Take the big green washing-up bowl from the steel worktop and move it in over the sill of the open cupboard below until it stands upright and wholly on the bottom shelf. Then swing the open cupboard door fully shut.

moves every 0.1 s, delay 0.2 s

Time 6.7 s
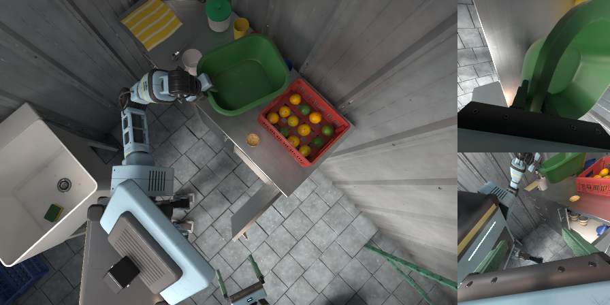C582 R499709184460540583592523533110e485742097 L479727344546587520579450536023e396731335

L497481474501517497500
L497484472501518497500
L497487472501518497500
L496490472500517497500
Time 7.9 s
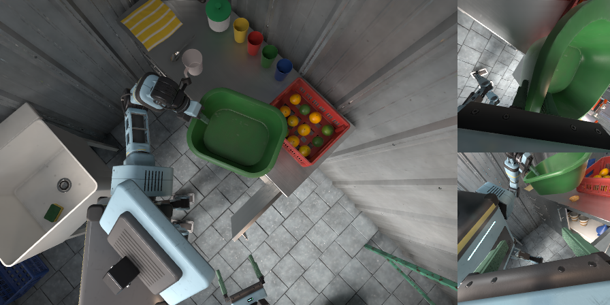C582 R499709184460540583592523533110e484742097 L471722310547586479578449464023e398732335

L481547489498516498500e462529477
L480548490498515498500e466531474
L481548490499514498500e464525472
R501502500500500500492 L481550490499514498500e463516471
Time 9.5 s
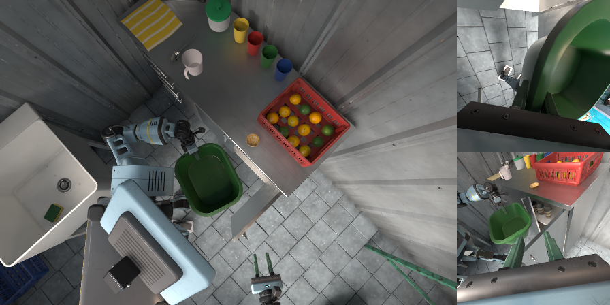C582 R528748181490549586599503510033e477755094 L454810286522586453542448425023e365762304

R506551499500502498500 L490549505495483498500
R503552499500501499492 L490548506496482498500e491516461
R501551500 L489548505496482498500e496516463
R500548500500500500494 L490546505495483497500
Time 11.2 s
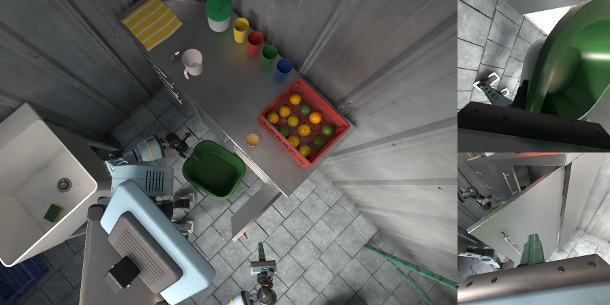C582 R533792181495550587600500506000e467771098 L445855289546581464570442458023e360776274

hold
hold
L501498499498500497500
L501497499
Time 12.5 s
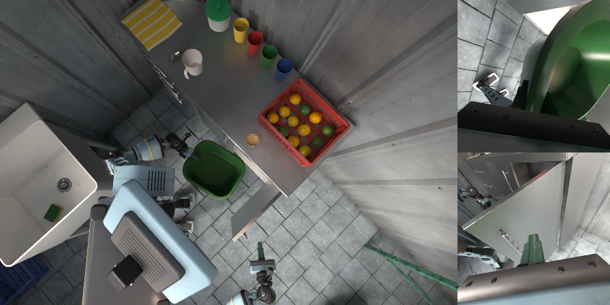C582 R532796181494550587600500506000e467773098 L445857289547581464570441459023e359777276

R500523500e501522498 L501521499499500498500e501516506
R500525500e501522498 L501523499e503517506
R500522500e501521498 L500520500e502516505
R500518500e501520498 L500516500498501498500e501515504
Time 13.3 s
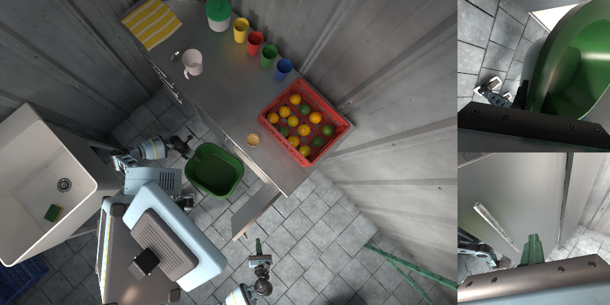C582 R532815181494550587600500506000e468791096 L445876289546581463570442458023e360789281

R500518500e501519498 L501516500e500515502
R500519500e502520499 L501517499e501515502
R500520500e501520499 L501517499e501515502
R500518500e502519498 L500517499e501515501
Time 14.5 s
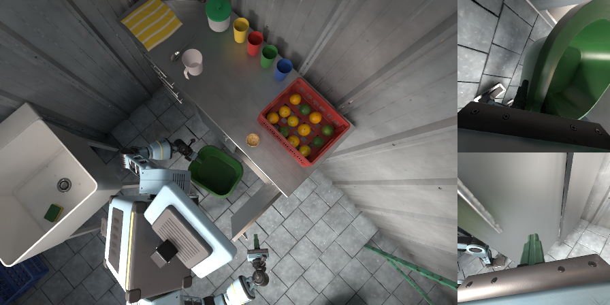C582 R532841181494550587600500506000e469818094 L445902289546581464570442458023e363810285

R500519499e502522497 L501517500e501515501
R500520500e502523497 L501519500e502516502
R500520500e503523497 L501519499e502516502
R500521500e503523496 L501519499e502516502
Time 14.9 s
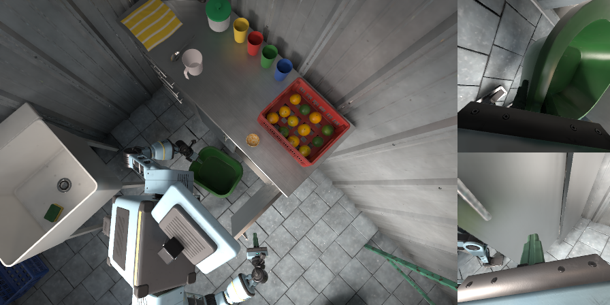C582 R532850181494550586600501506000e470827092 L445911289546581464570442458023e364817287

R500518500e503522496 L501516499e501514502
R500515500e504522496 L501513499498500497500e501512502
R501509500e504518496 L502508499e500509503
R500506500e503510497 L502505499e501506503
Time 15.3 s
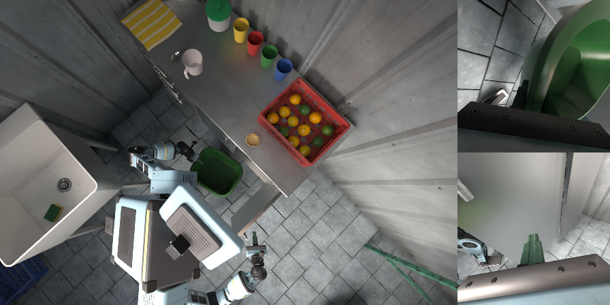C582 R532858181494550586600501506000e471838091 L445920289546581464570441458023e366824289

L501501500499500498500e501501503
Le500500500
R500501500
hold
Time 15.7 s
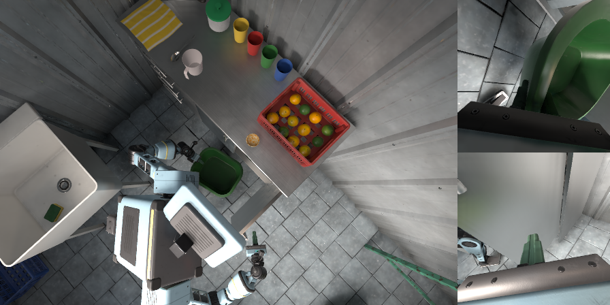C582 R532860181495550587600500506000e473842089 L446922289547581464569441458023e366826291

hold
Le501498504
L501498499e505491517
L501498499e509486526
Le511484528
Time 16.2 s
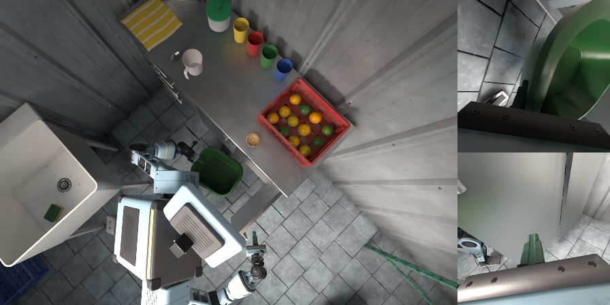C582 R533860181494550587600500506000e473842089 L446922289547581464569441459023e366825293

Le513487526
Le514489523
L501498498
Le512493515
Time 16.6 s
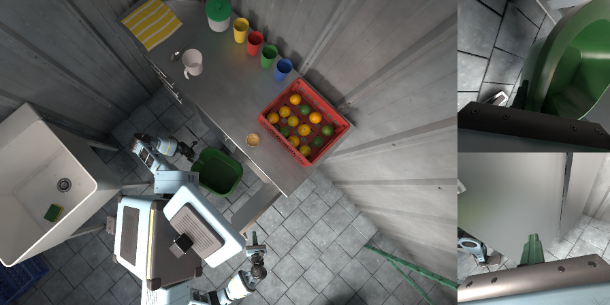C582 R533860181494550587600501506000e473842089 L446922289547580464569441459023e372818306

Le515493517
L503499498e511496511
L507498493498497499500e512498510
L513498488498493499500e522499515
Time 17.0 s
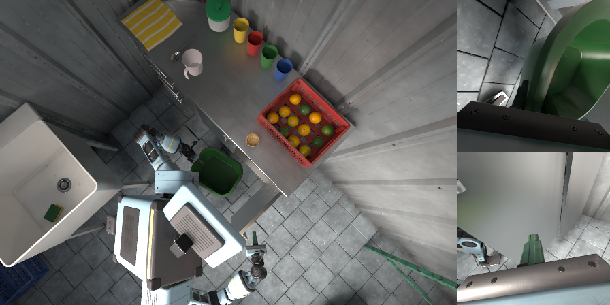C582 R533860181494550587600500506000e473842089 L446922289547581464569441459023e380812316

L519499483498489499500e537502520
L523500478498484501500e551506524
L532497473498478499500e552513519
L536494471497478497500e525522501
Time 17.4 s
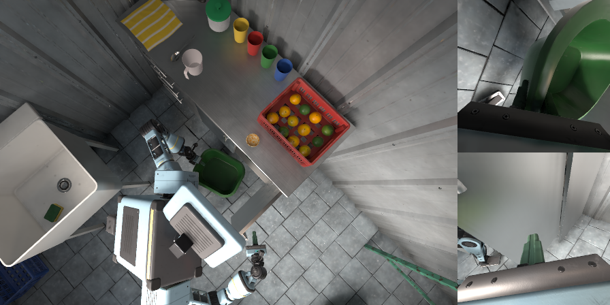C582 R532860181494550587600500506000e473842089 L448924286546584470576445464023e389811323

R499500499 L527497473498482499500e504528489
L525498476499484499500e496530484
L525498478499484499500e493532480
L523498479499484498500e493533477
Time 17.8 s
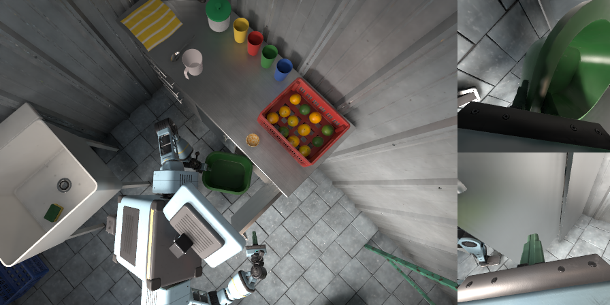C582 R532860181494550586600500506000e473842089 L461923275551585487585448490023e407818328

L523498479500484498500e494535473
L522499479500484499500e496537469
L522499479500484499500e499537465
L523498479501483499500e501537462
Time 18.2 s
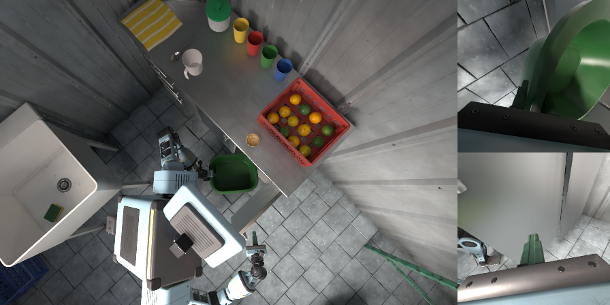C582 R532860181494550587600500506000e473842089 L471924265549587501587451512023e405833319

L522499479501483499500e504536458
L521500480501484499500e507534456
L520501479501484499500e510531455
L520503478501484498500
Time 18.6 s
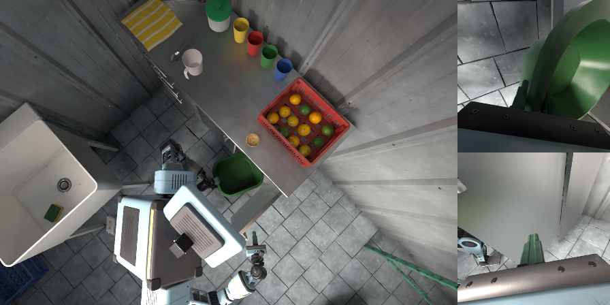C582 R532860181494550587600500506000e473842089 L480924256543589515582454535023e406849303

L518508476503484495500
L517514477504485494500
L521518489504489493500
L530519506505492492500
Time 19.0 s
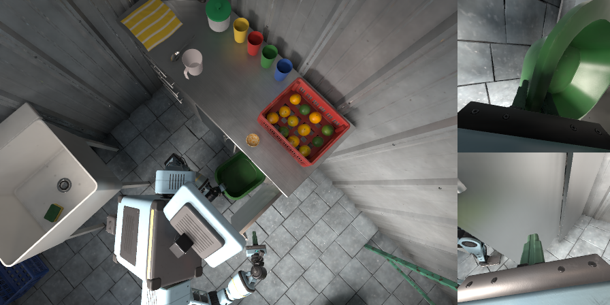C582 R532860181494550587600500506000e473842089 L489928246539588528569452554023e411861283

L536513522505496493500
L538505532
L539501539
L538501538
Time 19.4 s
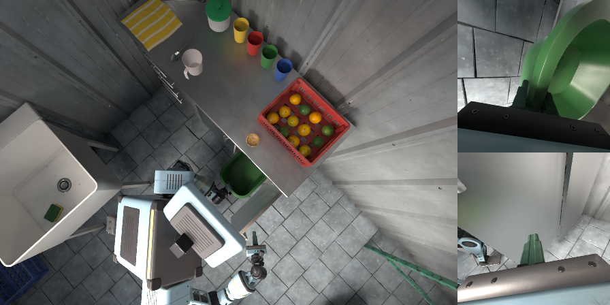C582 R533860181494550587600500506000e473842089 L502935250541584535561446559023e419866273

L538501538
L538501537
L539500537503499496500
L538500537
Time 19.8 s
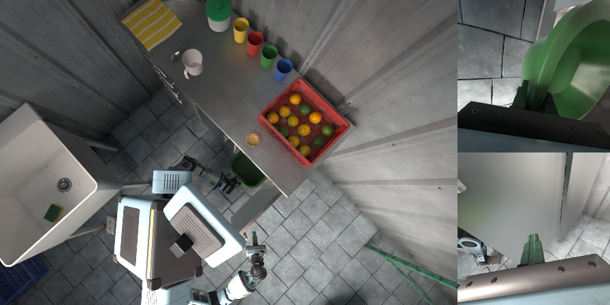C582 R532860181494550586600500506000e473842089 L519937267541584535561447558023e430865280

L538501537
L537501535
L532502532
L526503526503499498500
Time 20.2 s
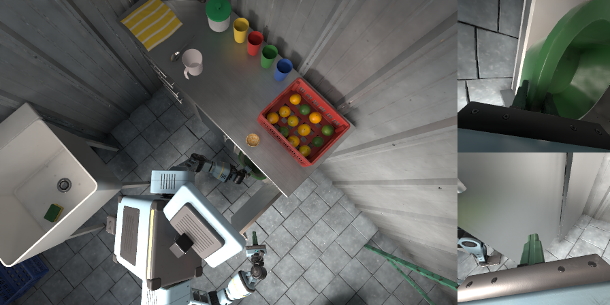C582 R532860181494550586600500506000e473842089 L536939283542584535560446558023e444862283

L521504520502500499500
L517506516501500499500
L510509511501500499500
L505510505501500500500
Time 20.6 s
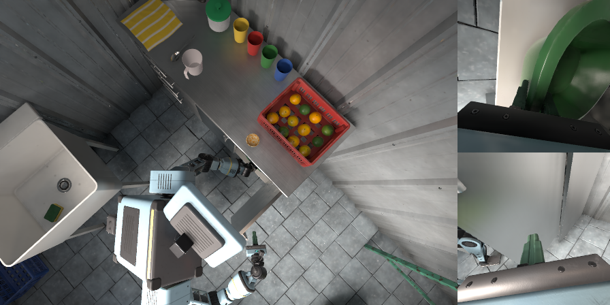C582 R533860181494550586600500506000e473842089 L547942294541585534561447559023e457859283

L502506501501500499500
L499504499
hold
hold
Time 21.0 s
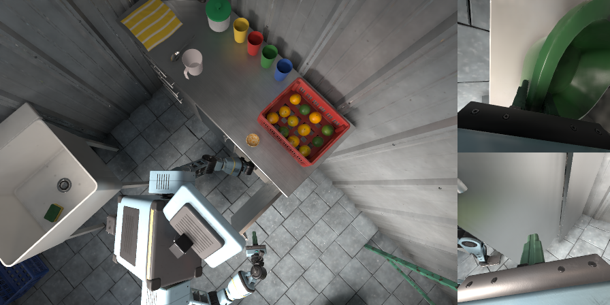C582 R532860181494550587600500506000e473842089 L550944296539585535562448559023e463857281

L499505500501499503535
hold
hold
L499501500500500499500
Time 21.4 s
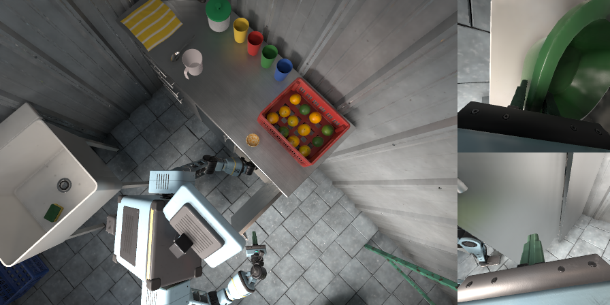C582 R532860181494550587600500506000e473842089 L550945296537586535563449559034e464857280

hold
hold
L499499499
L496493496502499498500
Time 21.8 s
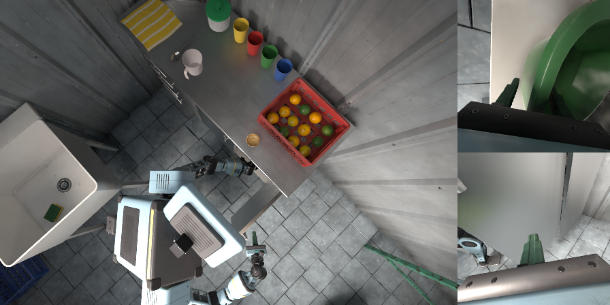C582 R532860181494550587600500506000e473842089 L550946296537586535562448559058e464857280

L492485493505499495500
L486476489508499492500
L482469486510498490496
L473469484510499490500
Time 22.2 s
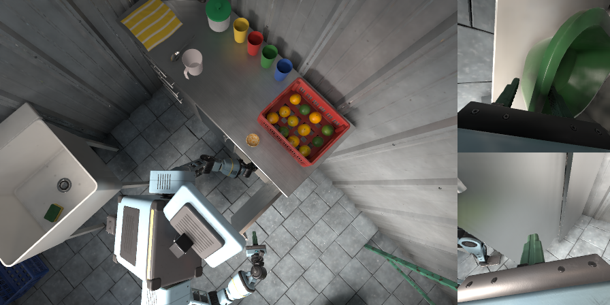C582 R532860181494550587600500506000e473842089 L547941293541582540559442557058e459858281

L465472484509501491493e456504513
L458480487506504494500e455499517
L454487489502505498493
L452490490501506499500
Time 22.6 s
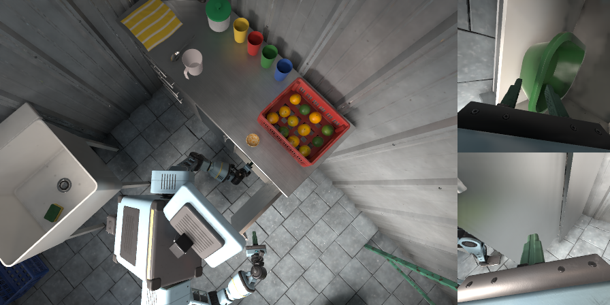C582 R532860181494550587600500506000e473842089 L534928286552569550550428548047e441862286

L452490491501507499494
L453488491502507499500
L453485490502507499492
L455482490501508498500e465479521
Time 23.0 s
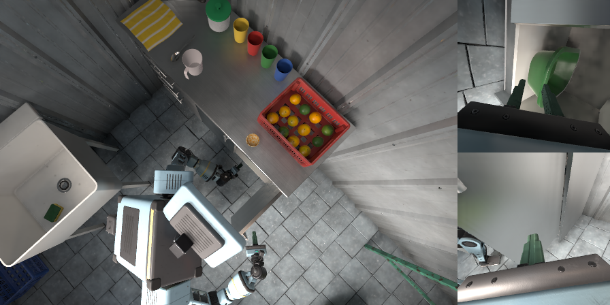C582 R532860181494550587600500506000e473842089 L513923282558568545553426542034e422859293

R500500501 L456480491501508498492e468475522
R499500508500497499500 L457478491501508498500e470474520
R498500516500492499500 L458477491501509498492e472472519
R498500525500488500500 L458475491502510498500e474469520
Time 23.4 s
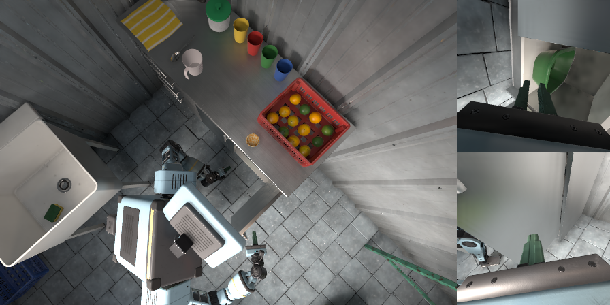C582 R532860181494550587600500507000e473842089 L493915278565565539556424534018e406850302

R498499529500486500500 L460474491502509497496e478468519
R497499532500484500500 L461474491501509497500
R498499530499484500500 L463475492501509498495
R498500526499487500500 L470480493501507498500
